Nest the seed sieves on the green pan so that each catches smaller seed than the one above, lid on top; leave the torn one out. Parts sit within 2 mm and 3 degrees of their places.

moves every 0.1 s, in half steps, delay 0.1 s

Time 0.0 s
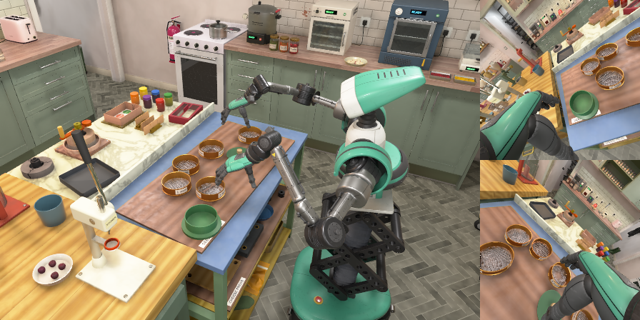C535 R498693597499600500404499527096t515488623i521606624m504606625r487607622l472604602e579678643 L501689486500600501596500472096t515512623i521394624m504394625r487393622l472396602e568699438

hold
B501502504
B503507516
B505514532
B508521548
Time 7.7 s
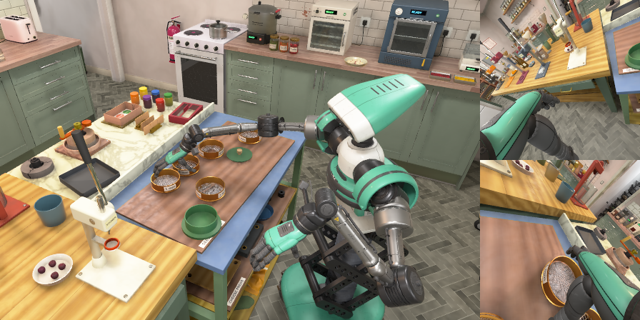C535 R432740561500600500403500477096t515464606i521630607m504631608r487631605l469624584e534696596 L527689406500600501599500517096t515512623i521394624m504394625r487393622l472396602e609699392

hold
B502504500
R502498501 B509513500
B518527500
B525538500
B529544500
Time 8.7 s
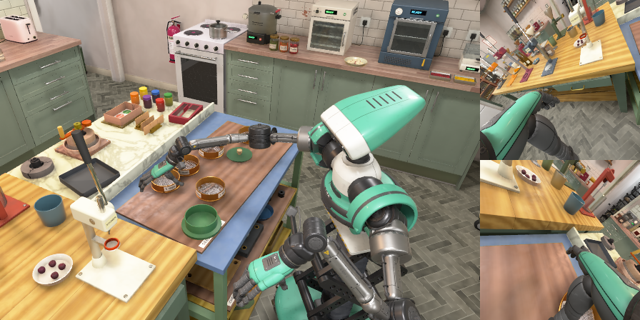C535 R421740535500600501403500477096t515464606i521630607m504631608r487631605l469624584e524696572 L516690380500600501599499517096t515512623i521394624m504394625r487393622l472396602e598699367

hold
hold
hold
hold
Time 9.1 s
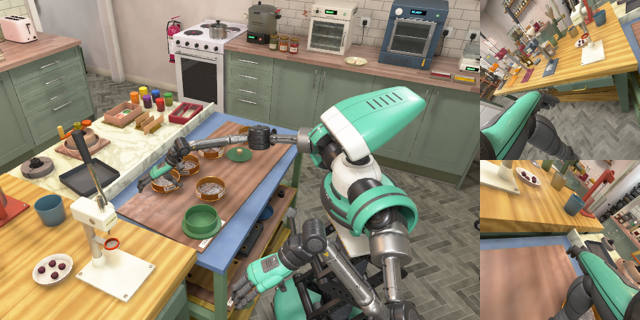C535 R421739535500600500403500477096t515464606i521630607m504631608r487631605l469624584e523696570 L516689381500600500599500516096t515512623i521394624m504394625r487393622l472396602e597699365

R498500493
hold
hold
hold
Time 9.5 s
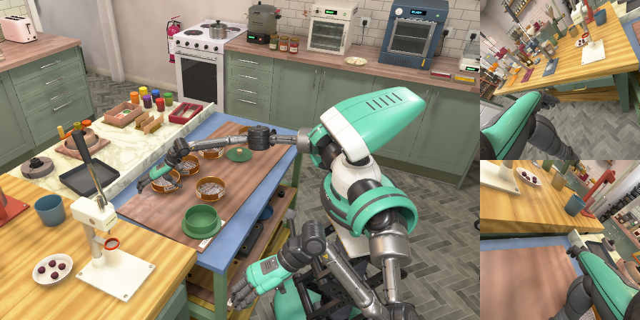C535 R420740534500600500403500477096t515464606i521630607m504631608r487631605l469624584e523696570 L515690379500600501599500516096t515512623i521394624m504394625r487393622l472396602e597699365

hold
R498496520500506500500
R496490543500514500500
R496486567500522500500
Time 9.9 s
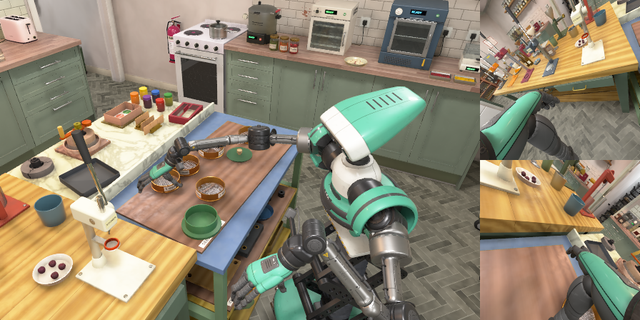C535 R420739535500600500402500478096t515464606i521630607m504631608r487631605l469624584e523696570 L515689380500600501599500516096t515512623i521394624m504394625r487393622l472396602e597699365

R496484580500526500500
R496486590500528500500
R494488588500528500500
R493494577500524500500
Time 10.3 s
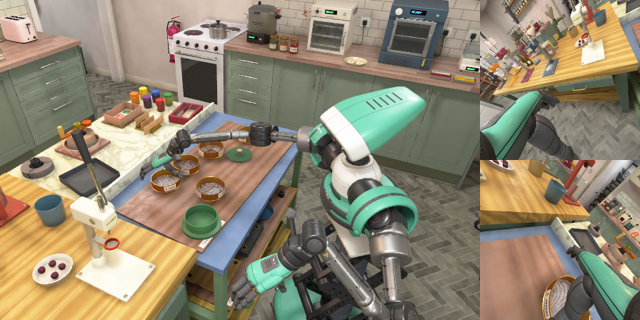C535 R419737551500600500400500496096t515464606i521630607m504631608r487631605l469624584e525694575 L515689380500600501599500516096t515512623i521394624m504394625r487393622l472396602e597699365

R494498565500520500500
R498506545502516499500
R499510527502510499500
R499508510500506500500
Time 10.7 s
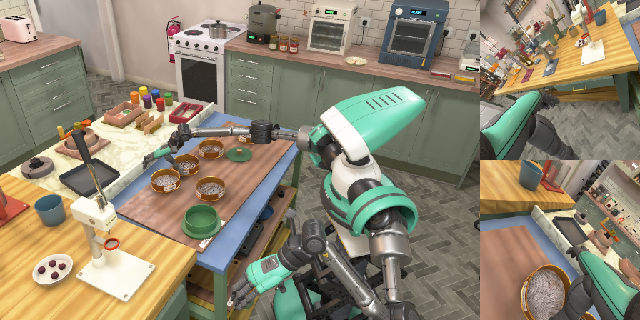C535 R418736565500600500401500511096t515464606i521630607m504631608r487631605l469624584e526693577 L515689380500600501599500516096t515512623i521394624m504394625r487393622l472396602e597699365

hold
R502500501
hold
hold
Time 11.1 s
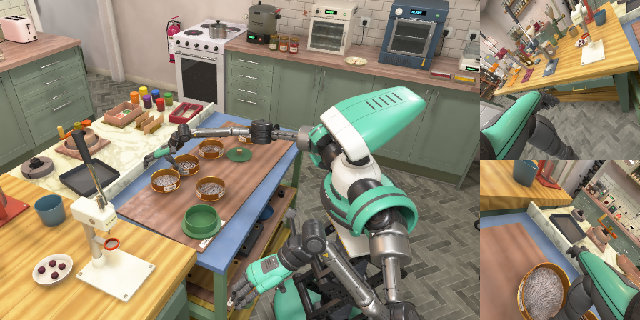C535 R418737566500600500401500514096t515464606i521630607m504631608r487631605l469624584e526693577 L515689380500600501599500516096t515512623i521394624m504394625r487393622l472396602e597699365

R501522498
R501546498
R501554498
R500544500
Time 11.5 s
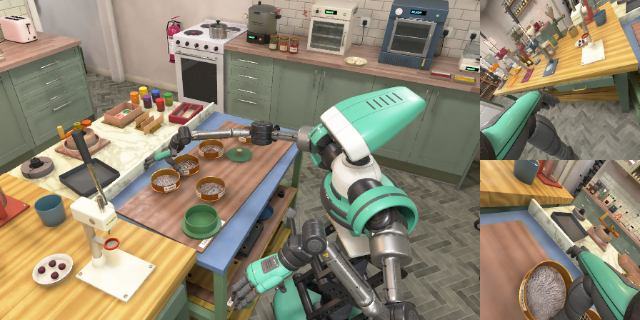C535 R418742566500600500401500514096t515464606i521630607m504631608r487631605l469624584e526695577 L515689380500600501599500516096t515512623i521394624m504394625r487393622l472396602e597699365

R500532500
R500522500
hold
R500502500
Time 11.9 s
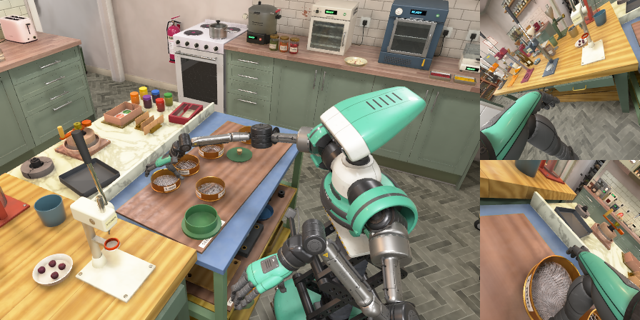C535 R418750566500600500401500514096t515464606i521630607m504631608r487631605l469624584e526698576 L515689380500600501599500516096t515512623i521394624m504394625r487393622l472396602e597699365

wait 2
Rt500505505i500494505m500494505r500494505l502495506
Rt500511509i500489509m500489509r500488509l503490511
Rt500511509i500488510m500488510r500488510l502489511
Rt500509507i500488509m500488509r500488509l501489509
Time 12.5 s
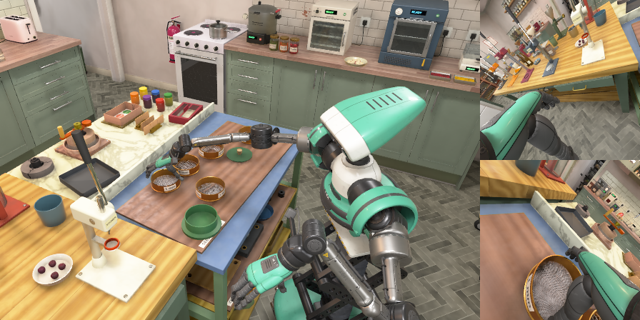C535 R418750566500600500401500514096t515471612i521622614m504623615r487622611l472617593e526698576 L515689380500600501599500516096t515512623i521394624m504394625r487393622l472396602e597699365

Rt501497499i500487508m500488508r500488508l500489508
Rt501497497i500497501m500499499r500495503l500498501
Rt500505501i500496500m500501497
Rt500517508i500497500m500499498
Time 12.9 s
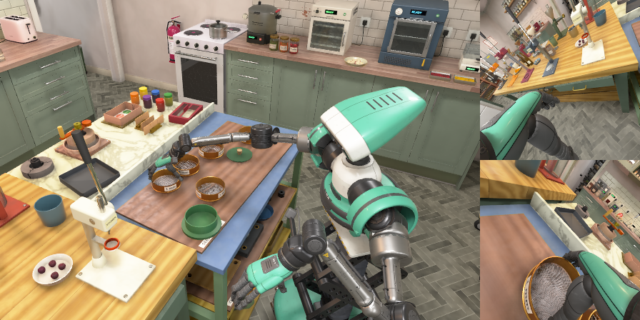C535 R418750566500600500401500514096t515469612i521615619m504615620r487611619l472607600e526698576 L515689380500600501599500516096t515512623i521394624m504394625r487393622l472396602e597699365

Rt499513506i500498500m500498500r500501499
R501496498t499510505i500492504m500494503r500497501l500499501
R501492496t498510504i500489505m500492503r500495502l500497502
R504484493i500487505m500491503
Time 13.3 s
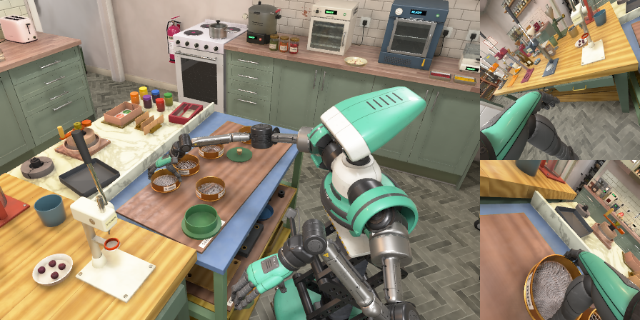C535 R419749566501600500401501514096t516477617i521617617m504617619r487613618l472609599e526698576 L515689380500600501599500516096t515512623i521394624m504394625r487393622l472396602e597699365

R513472485t497511504i499488505r501495502
R523464471501498502500
R536458454t497513504r501494502
R549454437501496504500
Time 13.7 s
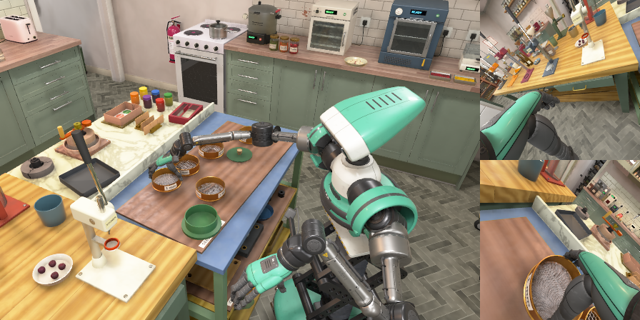C535 R422744562499600500401499513096t516476617i521616618m504616619r487612619l472607600e529696582 L515689380500600501599500516096t515512623i521394624m504394625r487393622l472396602e597699365

R556454426501496504500
R561456424501496504500
R561458422499496504500t496512504i500488505m501491503
R561462422499496504500
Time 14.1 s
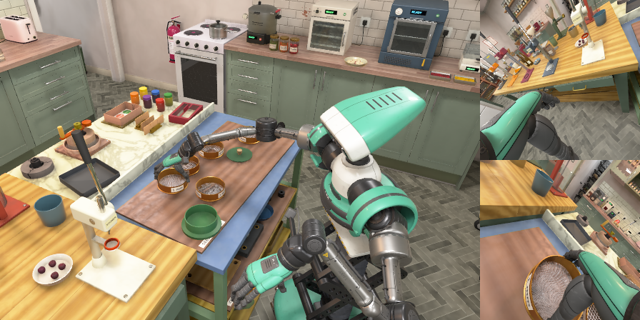C535 R433735547495600501401495511096t516477617i521617618m504616619r487612619l472607600e533695588 L515689380500600501599500516096t515512623i521394624m504394625r487393622l472396602e597699365

R560464419501496504500
R561466417501496504500
R562468418501494504500
R562470418499494504500t496511504r501493502
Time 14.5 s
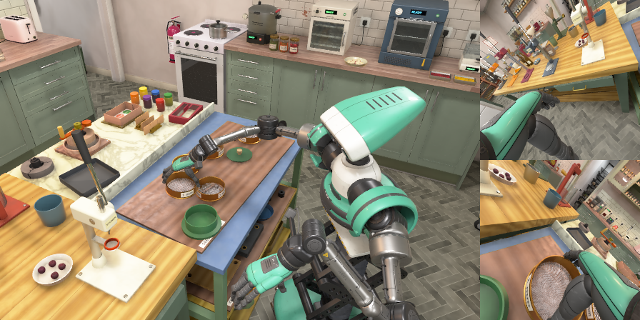C535 R446728530491600501401491508096t515476617i522617618m504616620r487612619l472607600e533694589 L515689380500600501599500516096t515512623i521394624m504394625r487393622l472396602e597699365

R558474425499496504500
R549482435499498502500
R537492450502498501500
R524500465502498501500i499490504m500493502
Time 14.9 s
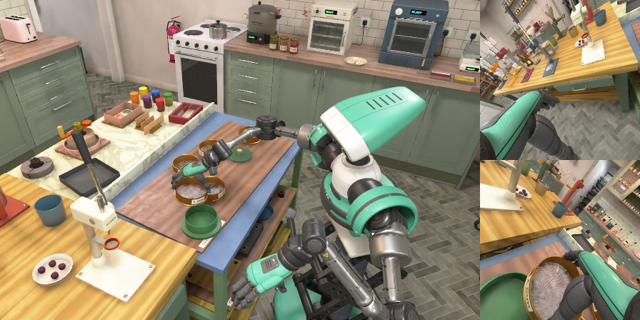C535 R456724517488599500401488506096t515475617i522616619m504616620r488612619l472607600e531693587 L515689380500600501599500516096t515512623i521394624m504394625r487393622l472396602e597699365

R515502483500498500500
hold
R502498499
hold
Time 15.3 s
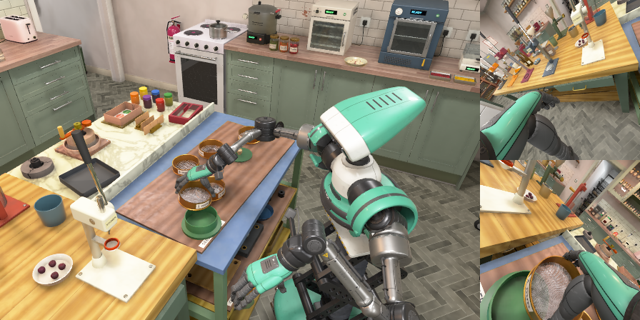C535 R459724512488599501401488504096t514475617i522616619m504616620r488612619l472607600e530694585 L515689380500600501599500516096t515512623i521394624m504394625r487393622l472396602e597699365

hold
hold
R510502486
R518508472498500501500
R526520459t498511503i499491503r501492502
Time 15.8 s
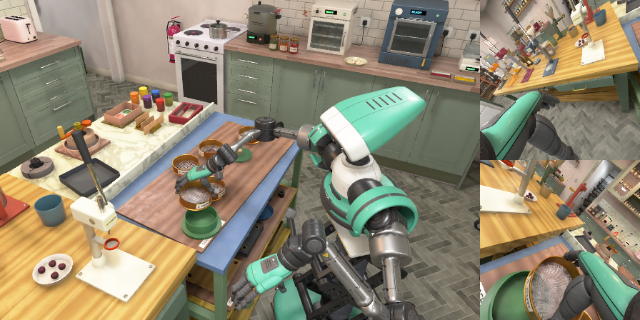C535 R460724511488599501401488504096t514475617i522616619m504616620r488612619l472607600e530694584 L515689380500600501599500516096t515512623i521394624m504394625r487393622l472396602e597699365

R528530460496500501500
R521532470
R510526486496500499500
R503524497
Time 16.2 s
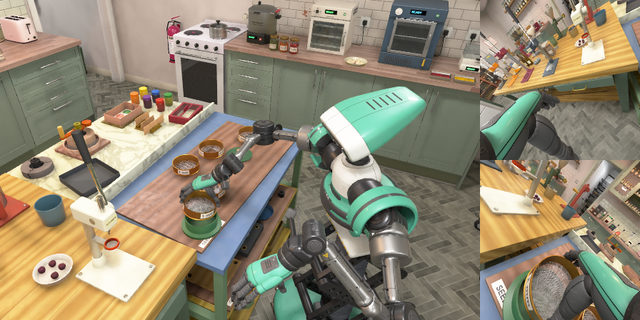C535 R465730503487599498401488505096t516477617i521617618m504616620r487612619l472607600e529697582 L515689380500600501599500516096t515512623i521394624m504394625r487393622l472396602e597699365

R502524501t495509503m501491502r501491503
R502518501
R504510499499500496500
R502506499500500492500
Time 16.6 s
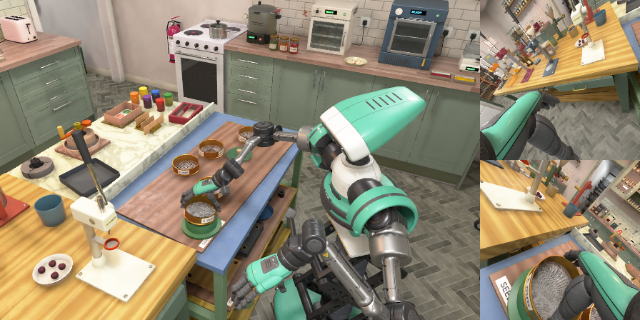C535 R465735503488599497401488505096t516476617i521616618m504616620r487612619l472607600e529698582 L515689380500600501599500516096t515512623i521394624m504394625r487393622l472396602e597699365

R498504499499500489500
R494504500499500489500
R494506500499500489500t494509503r501490503
R496506501500500492500
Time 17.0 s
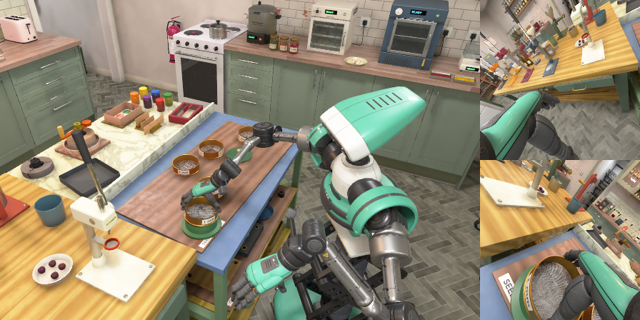C535 R465737503496600497400496505096t515476617i521616618m504616620r487611619l472607600e528699580 L515689380500600501599500516096t515512623i521394624m504394625r487393622l472396602e597699365

R498506501500500494500
hold
R500502500
hold
